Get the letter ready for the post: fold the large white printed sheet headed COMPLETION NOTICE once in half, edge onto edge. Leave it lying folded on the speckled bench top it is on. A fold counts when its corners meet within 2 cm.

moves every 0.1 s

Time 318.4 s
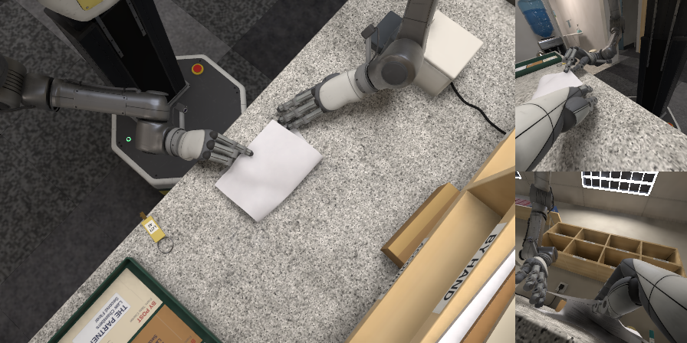C577 R486721316593529478524405480000t517540636i518554635m507548568r488547560e353704349 L528733358482593534585497553039t530395601i529345605m505334610r481344605e562623407

Rt502518494e491498456
Rt502518494e494496452
Rt502518494e498494448
R502499496501501501500t502518494e504496461
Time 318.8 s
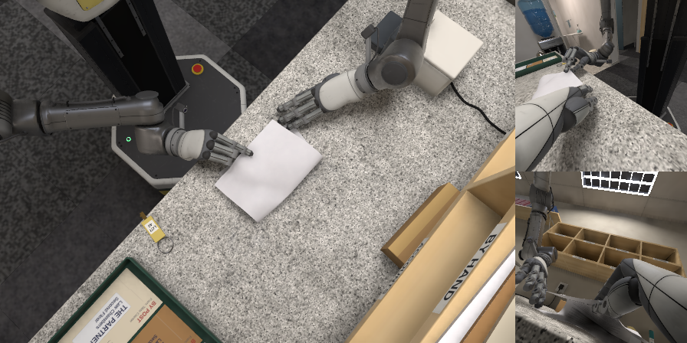C577 R486722315593529478525405480000t517540636i518554635m507548568r488547560e351702329 L528733358482593534585497553039t530395601i529345605m505334610r481344605e563623407

R508498492501502501500t502518494
R511497491500502500500t502518494
R511498491500502500500t502518494
R509498492500502500500t502518494
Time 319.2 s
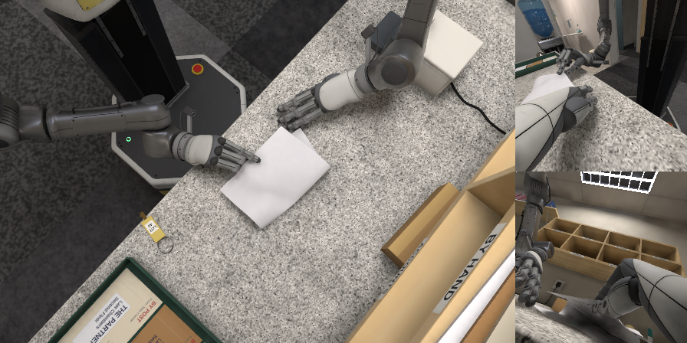C577 R491721311592529475524405478000t517540636i518554635m507548568r488547560e354703326 L528733358482593534585497553039t530395601i529345605m505334610r481344605e563623407

R507498494500502500500t502518494
R505498496500504500500t502518494
R505499499500506500500t502518494
R506499503500507500500t502518494
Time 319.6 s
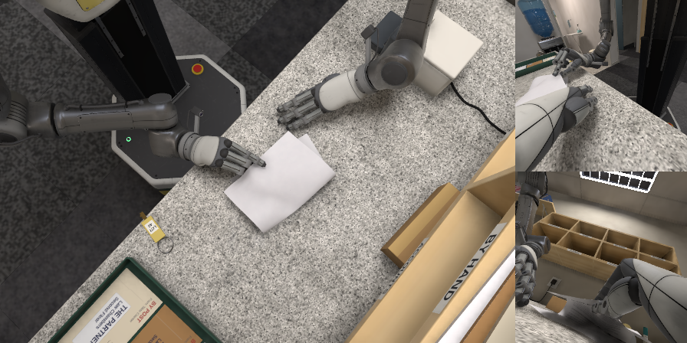C577 R493721309591529470523405477000t517540636i518554635m507548568r488547560e357705329 L528733357482593534585497553039t530395601i529345605m505334610r481344605e563623407

R508499506500507500500t502518494
R509500508500507500500t502518494
R509499510500508500500t502518494
R506499508t502518494
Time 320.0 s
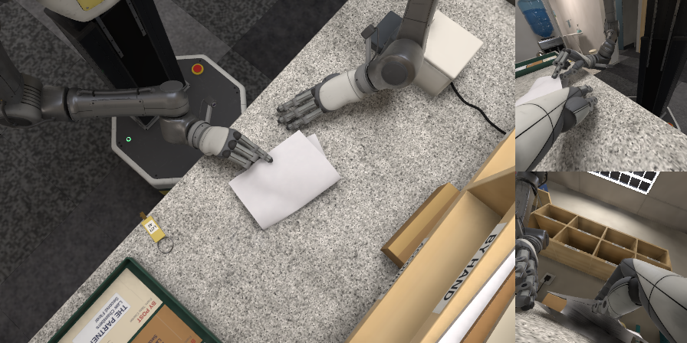C577 R498720313587529460520406474000t517540636i518554635m507548568r488547560e363707340 L528733358482593534585497553039t530395601i529345605m505334610r481344605e563623407

R502499504500502500500t502518494
Rt502518494
Rt502518494
Rt502518494
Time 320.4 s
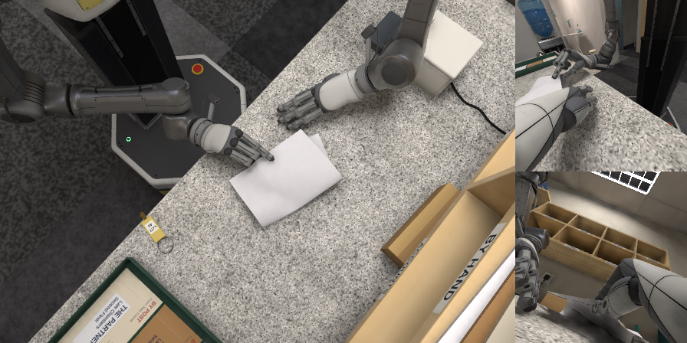C577 R498720313586530459520406474000t517540636i518554635m507548568r488547560e364707342 L528733358482593534585497553039t530395601i529345605m505334610r481344605e563623407

Rt502518494 L499495500
Rt502518494 L499485500
R496499499500499500500t502518494 L499478500
R490499497500495500500t502518494 L498478500
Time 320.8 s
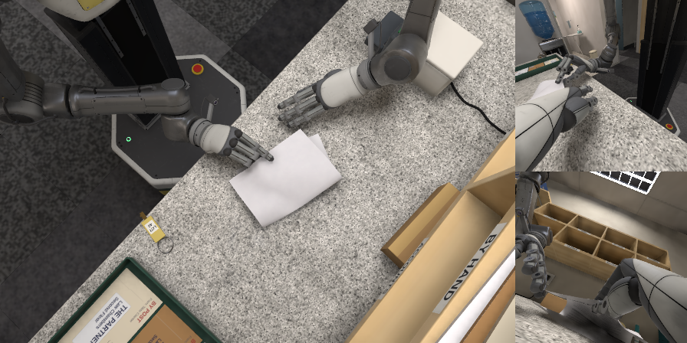C577 R497720313587530460521406474000t517540636i518554635m507548568r488547560e363707342 L528727358482593533585497553039t530395601i529345605m505334610r481344605e563619408

R485500495500492500500t502518494 L498482501
R483499495500491499500t502518494e482492468 L498487500500499500500
R483499495500491499500t502518494e483491467 L497491500500497500500
R483499494500491500500t502518494e484490468 L495493501500496500500
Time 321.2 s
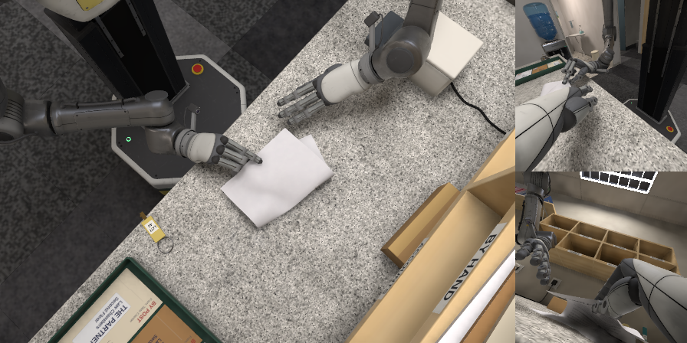C577 R491720311591529472523405477000t517540636i518554635m507548568r488547560e356704330 L527722357482593533583497555039t530395601i529345605m505334610r481344605e564615410

R484499495500491500500t502518494e485489470 L492493502500496500500
R484499496500491500500t502518494e487488470 L489494502500496500500
R484499495500492500500t502518494e488487469 L487495502500496500500
R484499494500492499500t502518494e489486469 L485496502500496500500
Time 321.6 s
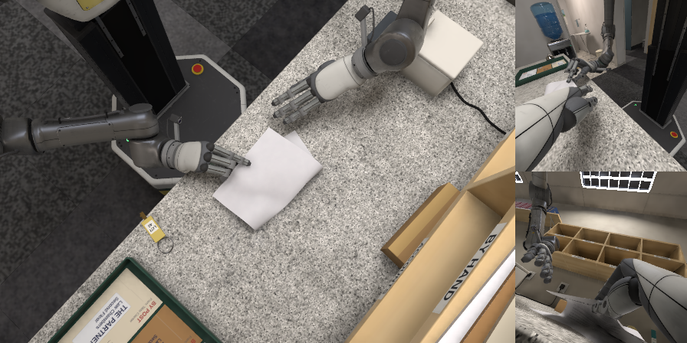C577 R485720310594530482526406480000t517540636i518554635m507548568r488547560e349699318 L523720358480593532581497559039t530395601i529345605m505334610r481344605e564612412

R484499494500491499500t502518494 L483497502500496500500
R484499495499491500500t502518494 L481498503500496500500
R487499496500493500500t502518494 L483499503500496501500
R493499499500496500500t502518494
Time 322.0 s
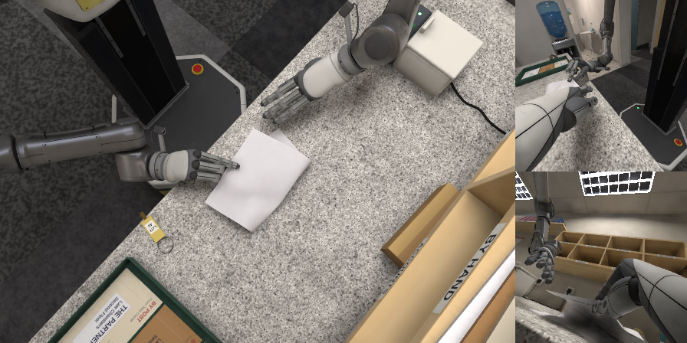C577 R479720307595530494528406483000t517540636i518554635m507548568r488547560e345693306 L516720359478592531577497564039t530395601i529345605m505334610r481344605e564612413

Rt502518494 L497499501
Rt502518494
Rt502518494
Rt502518494
Rt502518494
R500499501t502518494
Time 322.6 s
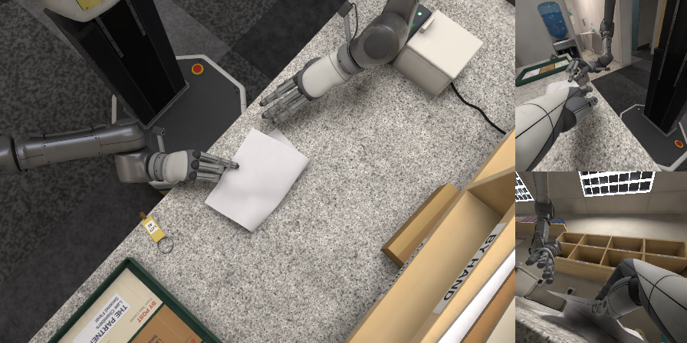C577 R479720308595530494528405484000t517540636i518554635m507548568r488547560e345692305 L516720359477592531577497564039t530395601i529345605m505334610r481344605e565612414

Rt502518494
Rt502518494
R499499501t502518494
Rt502518494
Rt502518494
Rt502518494 L501499500499499498500
